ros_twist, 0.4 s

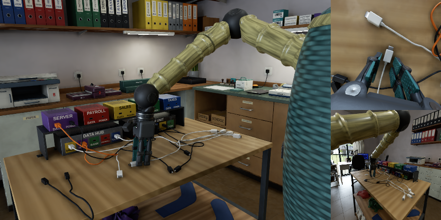R 680 -94 21, 7 11 -99, 85 -53 0, 32. Base. Camera 132 565 398, 54 -81 -23, -84 -55 -2

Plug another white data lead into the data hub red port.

twist: {linear: {x: -0.001, y: 0.001, z: -0.001}, angular: {x: 0.00, y: 0.00, z: 0.00}}
gripper: {position: 0.000}
cmd_vel: {linear: {x: 0.000, y: 0.000}, angular: {z: 0.000}}
